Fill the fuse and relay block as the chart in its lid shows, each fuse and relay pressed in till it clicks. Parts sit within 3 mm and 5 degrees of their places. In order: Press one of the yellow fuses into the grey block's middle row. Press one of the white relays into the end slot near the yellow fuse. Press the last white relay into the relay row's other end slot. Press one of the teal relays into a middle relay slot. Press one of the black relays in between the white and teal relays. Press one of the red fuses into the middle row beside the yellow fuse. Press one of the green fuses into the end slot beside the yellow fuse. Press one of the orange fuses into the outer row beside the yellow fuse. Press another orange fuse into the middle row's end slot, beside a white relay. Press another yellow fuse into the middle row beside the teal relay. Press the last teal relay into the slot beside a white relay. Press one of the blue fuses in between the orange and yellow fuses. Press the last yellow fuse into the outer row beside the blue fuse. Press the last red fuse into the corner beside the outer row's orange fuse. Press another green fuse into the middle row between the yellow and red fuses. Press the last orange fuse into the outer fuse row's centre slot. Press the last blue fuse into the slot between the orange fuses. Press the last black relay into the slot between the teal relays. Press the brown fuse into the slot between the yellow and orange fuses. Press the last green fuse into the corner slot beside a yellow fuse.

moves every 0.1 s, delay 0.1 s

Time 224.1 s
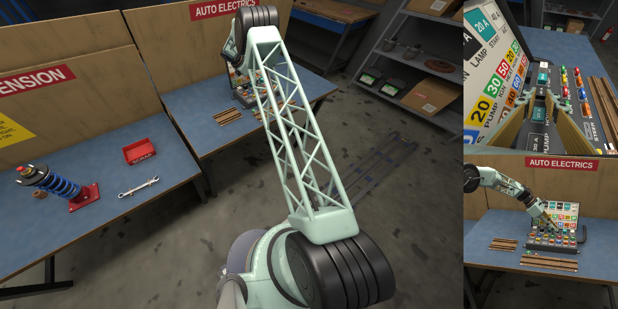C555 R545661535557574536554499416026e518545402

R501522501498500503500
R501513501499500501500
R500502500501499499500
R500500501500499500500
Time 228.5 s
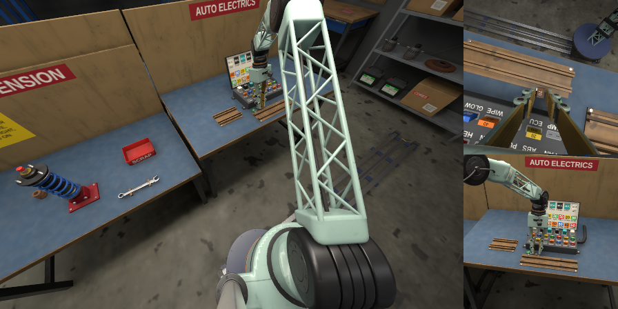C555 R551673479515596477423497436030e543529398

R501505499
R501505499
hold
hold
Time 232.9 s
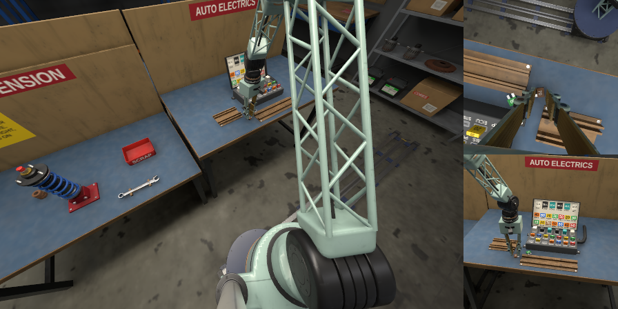C555 R529672453503600502418504443029e535496377

R498498498505535499500
R498498499505535500500
R499498498505535501500
R500499498505535501500
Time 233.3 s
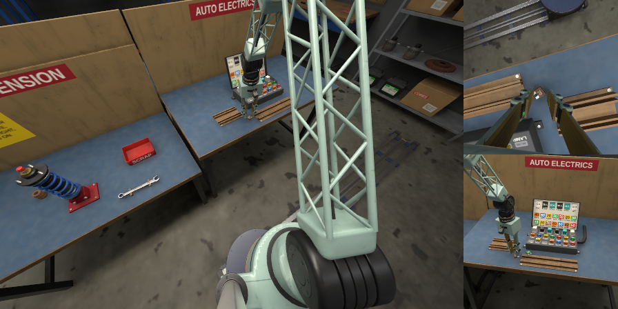C555 R528671453506600507401507491038e533493375

R499500498505534502500
R498500499505532502500
R499503498504526502500
R499504499503520502500
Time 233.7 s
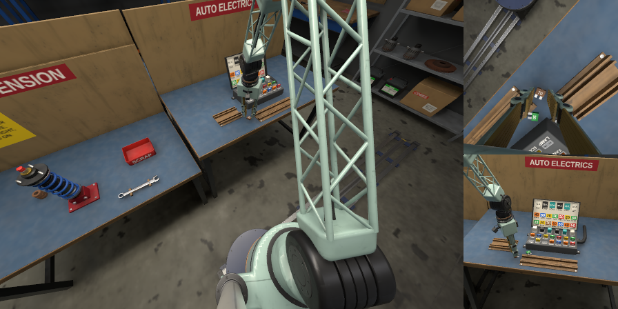C555 R528671452508599511409503541038e531492374

R500503500502512501500
R500502500
hold
R500500500500500500500
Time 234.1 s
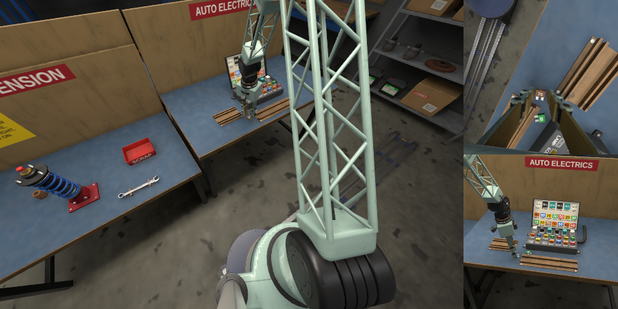C555 R528672452509599512419500558038e530492374

hold
hold
R500504500
R500508500
R500510500
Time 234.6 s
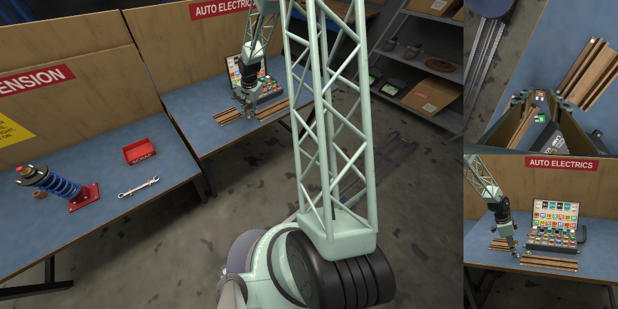C555 R528673452509599512419500558038e530492374

R500508500
R500505500
hold
hold
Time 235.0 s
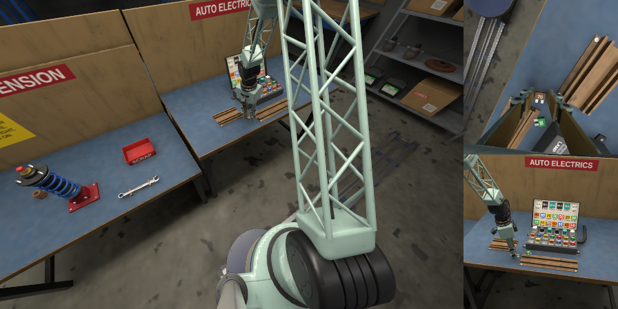C555 R528676452509599512419500558038e530495376

R500500500500500500480
hold
hold
hold
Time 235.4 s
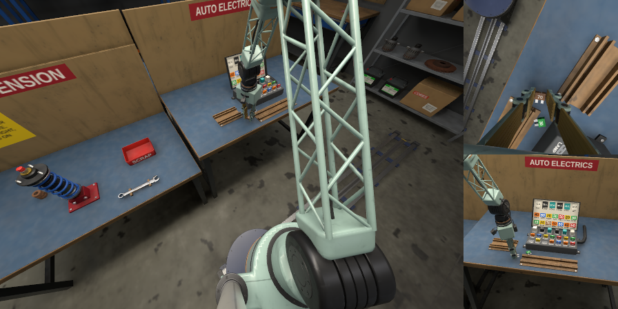C555 R528676452509599512419500558029e530495376

hold
hold
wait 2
R500496500
R500492500
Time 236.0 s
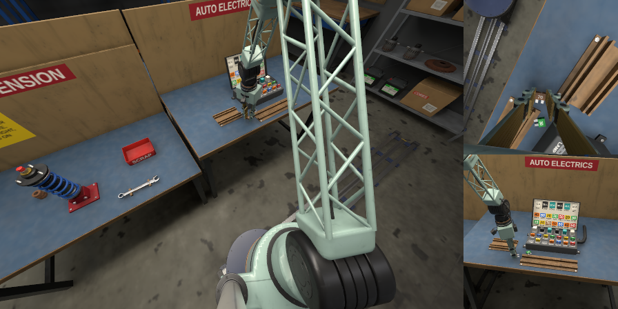C555 R528676452509599512419500558028e530495376

R501485502500502503500
R503481505500505506500
R505478508500508510500
R506479511500511513500
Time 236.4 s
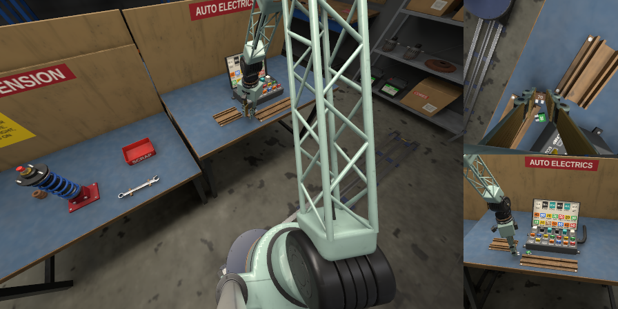C555 R528671453506599512421497561028e532491373

R508479514500513516500
R509480515500514518500
R509482516501515520500
R509482518501516522500
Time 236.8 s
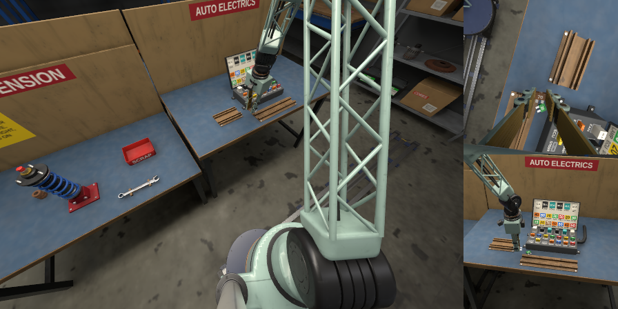C555 R531662458489599513435483574028e544488371

R511482519501517523500
R511483520501518524500
R511485520502519525500
R512485521502519525500
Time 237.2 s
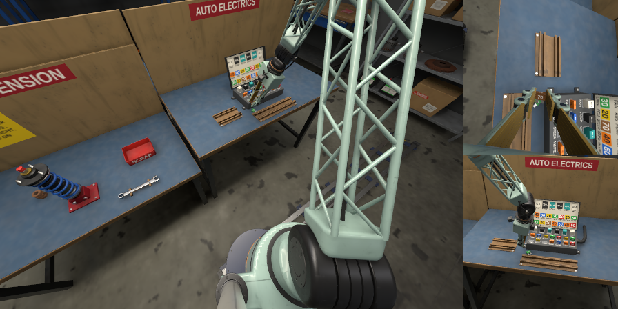C555 R535654465464591520464467587028e559488371

R512486521502520525500
R512487521502520525500
R512490521502520525500
R513492521502520525500
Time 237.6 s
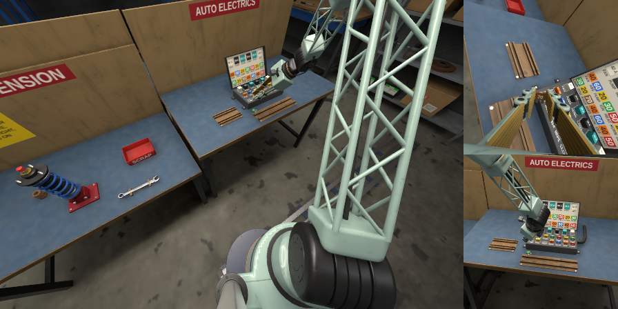C555 R540648474443575534502460591028e573492373

R513493521502520525500
R513494521502520524500
R512497521502520524500
R512501520502520524500
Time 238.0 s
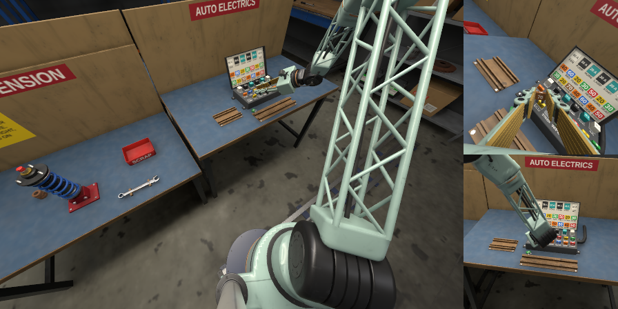C555 R545645482434553553541466585028e584500377

R513505520502521524500
R513510520502521524500
R511520519502519523500
R510529516502517520500
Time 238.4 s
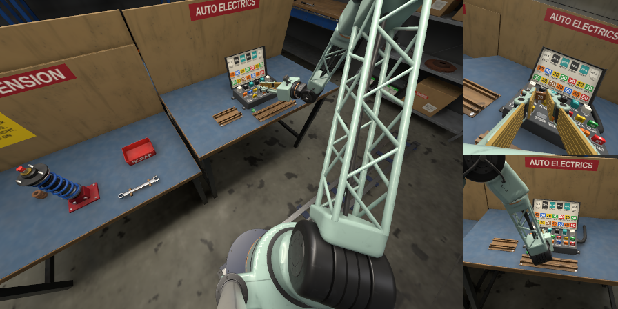C555 R550646491438530572572485568028e589512384

R507532510501512513500
R504529504501507506500
R501518501500503502500
hold
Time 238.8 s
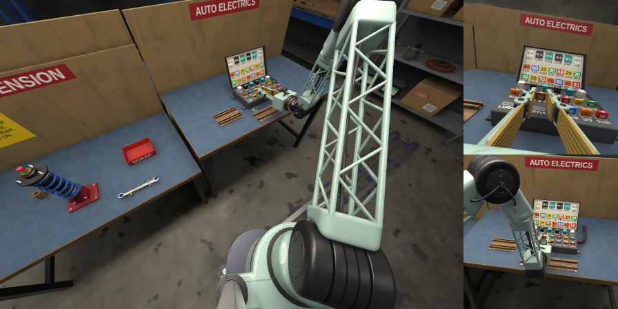C555 R553658496446517582584499555028e589530393

hold
hold
R500503500
R501505500
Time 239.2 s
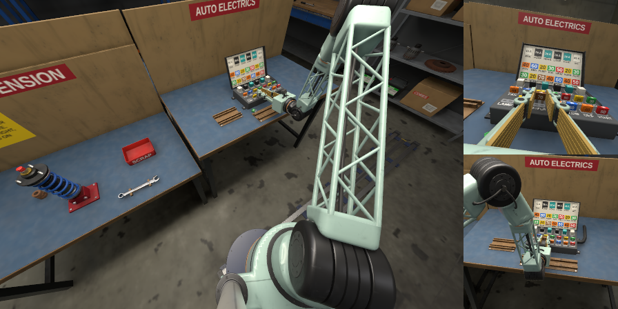C555 R553659496447517583584500554028e589531394

R501505500
R500505500
R500505500
R500505500
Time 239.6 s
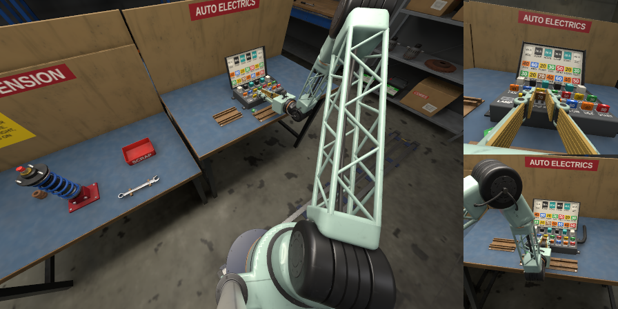C555 R553661496447517583584500554028e590533395

R500504500
hold
hold
hold
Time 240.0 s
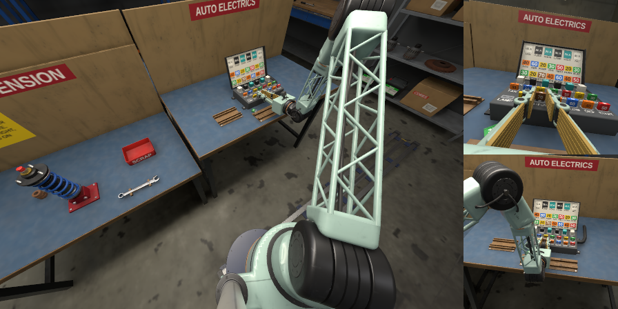C555 R554662496447517583584500554028e590534395

R500505501
R500508501499500499500
R500512501
R500515501498500498500
R499515501
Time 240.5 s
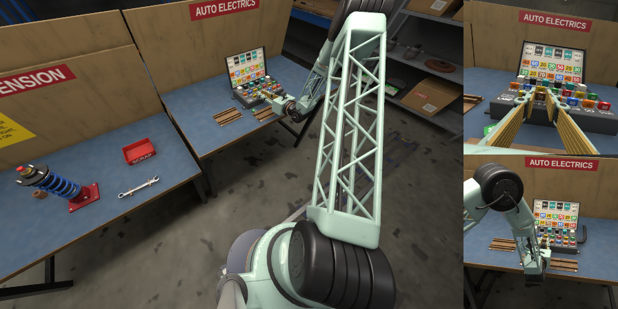C555 R554663496447517583584500554028e590535396

hold
R499506501498500499500
R500501501499500499500
R500499500
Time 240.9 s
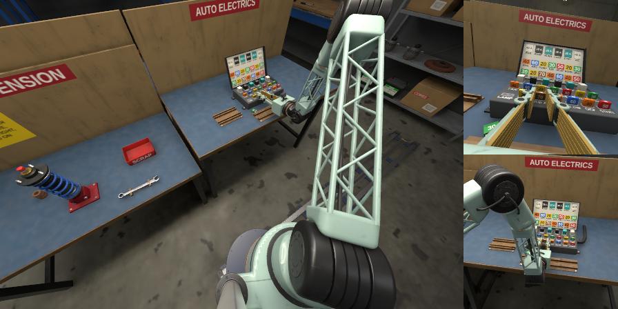C555 R554664496446517583584500554028e590536396

R500499500500500500500
hold
hold
R500499500500500500510
